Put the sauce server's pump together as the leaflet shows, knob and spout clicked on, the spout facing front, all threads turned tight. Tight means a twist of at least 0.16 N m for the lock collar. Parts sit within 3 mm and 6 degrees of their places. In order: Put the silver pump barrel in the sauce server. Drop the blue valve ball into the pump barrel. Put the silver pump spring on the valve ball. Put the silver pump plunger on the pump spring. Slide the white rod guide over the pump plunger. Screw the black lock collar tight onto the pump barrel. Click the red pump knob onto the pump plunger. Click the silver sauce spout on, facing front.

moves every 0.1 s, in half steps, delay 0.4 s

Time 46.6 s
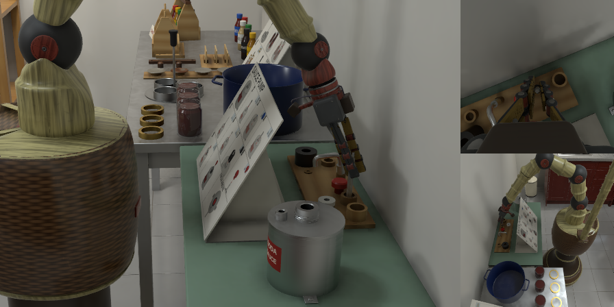C523 R570653596539591489473500404011e474509601

R494434425502506500500
R486436411500508500500
R475440407498508500500
R466448405498510500500
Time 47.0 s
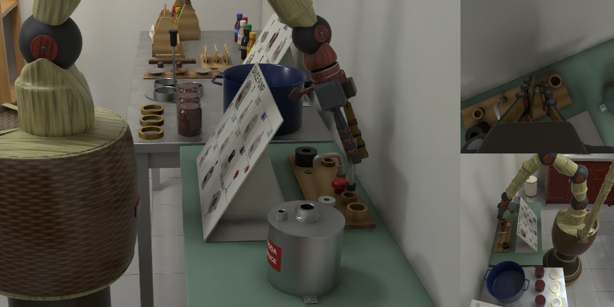C523 R570641592539591488472500404011e469502598

R460452407500510500500
R454460406500510502500
R452464407499510502500
R448468406498510500500
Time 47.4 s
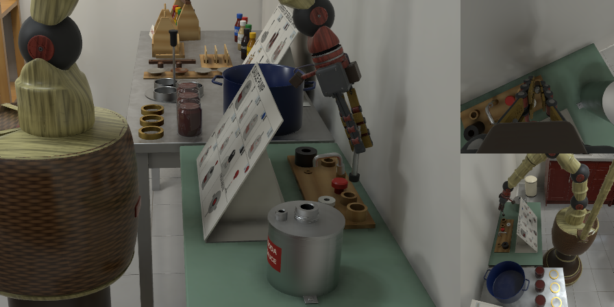C523 R567629574539591487467501406011e460495591

R444470409498510500500
R440474410500510500500
R439476412500510500500
R439480414498508500500
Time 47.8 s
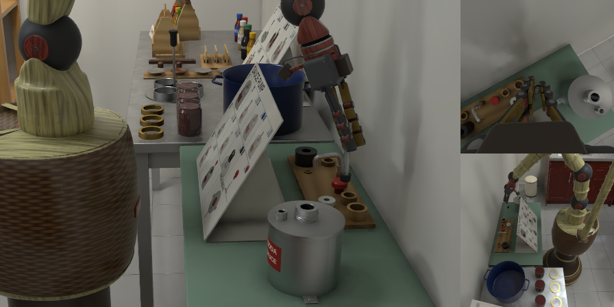C523 R558621555538591485461501408011e452490585

R443486419499506502500
R455496437499504502500
R471502458498504500500
R485502481
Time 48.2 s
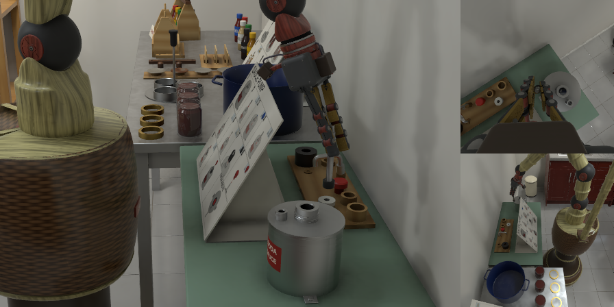C523 R545616536537591482455501411011e444487581

hold
R497496503
hold
hold
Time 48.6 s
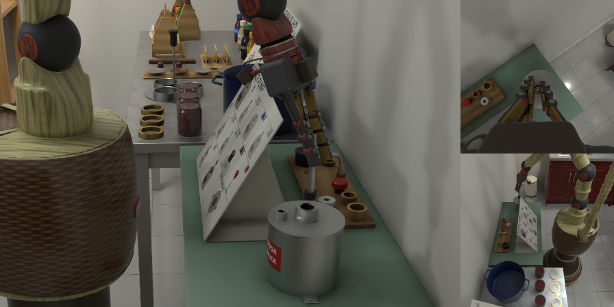C523 R537616524536591481452501412011e442487578

hold
hold
R497496505
hold
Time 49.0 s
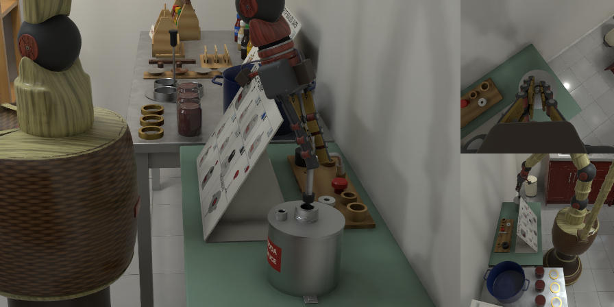C523 R537616523536591480452500412011e442487578

hold
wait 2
R498500500
R496504501
R496510501
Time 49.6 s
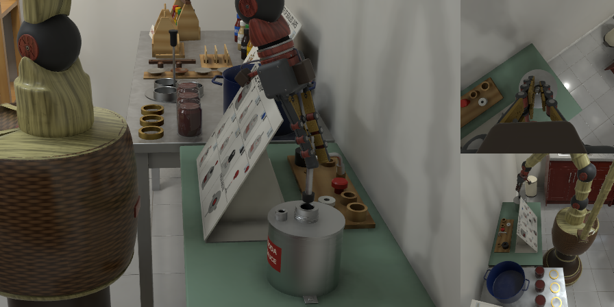C523 R537616524536591480452500412011e441487578

R496514501500500498500
R498520500
R499528502
R497538503
R496546501
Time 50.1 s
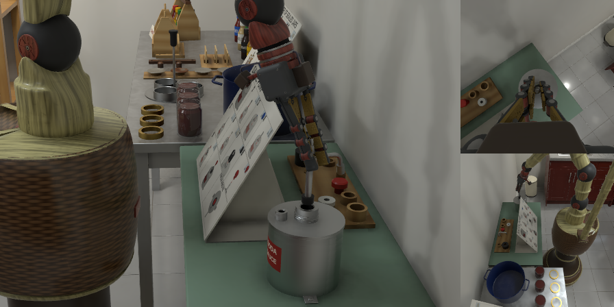C523 R537618524536591480452500412011e442488578

R496542501
R498528500500500500519
R497512503
R497504503
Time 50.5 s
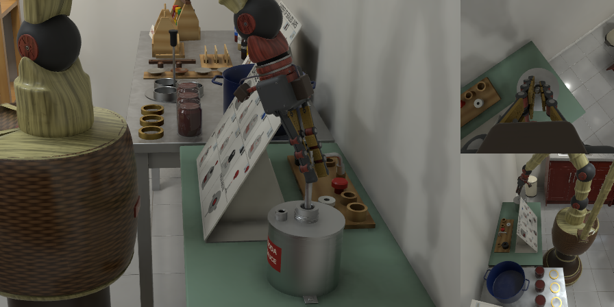C523 R537626524536591480452500412011e447491575

hold
hold
hold
hold
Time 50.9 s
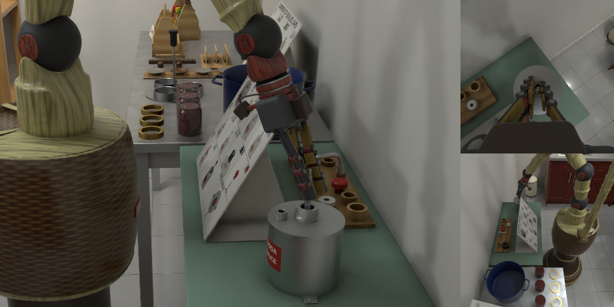C523 R537632524536591480452500412011e449493574

hold
hold
hold
R484480508
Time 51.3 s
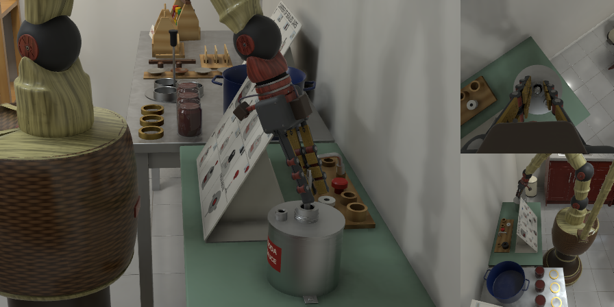C523 R537632524536591480452500412030e449493574

R469462516
R456448523
R455446528500498500518
R468444529500492502500
R489446532500486502500
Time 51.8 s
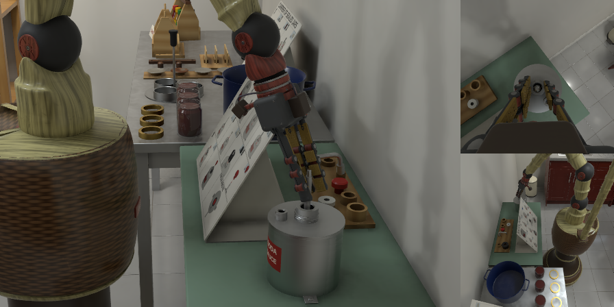C523 R534628525536591480452500412030e445490576

R528454538503476503500
R559466545503468505500
R577482551504464507500
R577494553501462506500
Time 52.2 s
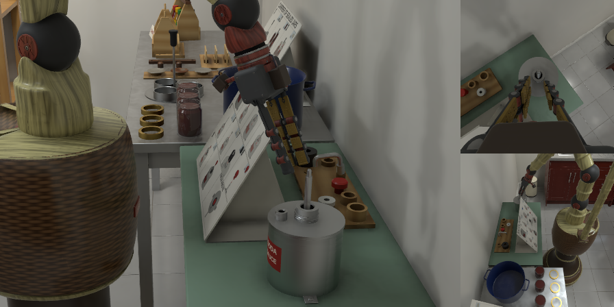C523 R528617531537591482456500410030e434485582

R569504555501460506500
R560510557501460506500
R552516559501460506500
R548522558501460504500
